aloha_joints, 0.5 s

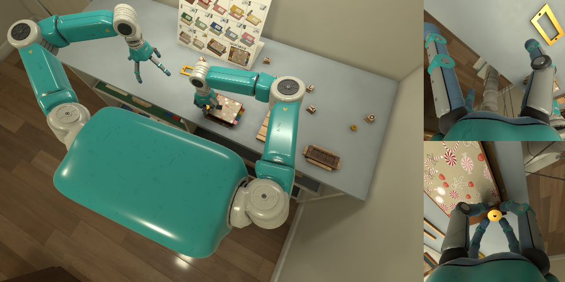R joints 86 15 -82 90 84 -81 -17, 377 39 50, 0 0 -100, -32 95 0, 30, tips 0 -22 123, 21 0 123, 0 21 123, -22 0 123. L joints 77 76 -63 120 -82 90 56, 396 289 179, 0 0 -100, 100 -8 0, 124, tips 0 69 123, 94 0 110, 0 -69 123, -96 0 108. Torso joints 415. Base. Camera -12 -202 845, 29 19 -94, 38 -92 -6
[1.338, 1.321, -1.107, 2.093, -1.426, 1.578, 0.985, 0.98, 0.000, 0.069, 0.123, 0.094, 0.000, 0.110, 0.000, -0.069, 0.123, -0.096, 0.000, 0.108, 1.501, 0.269, -1.426, 1.577, 1.460, -1.421, -0.289, 0.24, 0.000, -0.022, 0.123, 0.021, 0.000, 0.123, 0.000, 0.021, 0.123, -0.022, 0.000, 0.123, 0.415, 0.000, 0.000, 0.000]

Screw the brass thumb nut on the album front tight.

[1.340, 1.322, -1.106, 2.093, -1.424, 1.579, 0.985, 0.98, 0.000, 0.069, 0.123, 0.096, 0.000, 0.109, 0.000, -0.069, 0.123, -0.096, 0.000, 0.109, 1.533, 0.278, -1.460, 1.585, 1.490, -1.379, -1.369, 0.24, 0.000, -0.021, 0.123, 0.021, 0.000, 0.123, 0.000, 0.021, 0.123, -0.021, 0.000, 0.123, 0.414, 0.000, 0.000, 0.000]
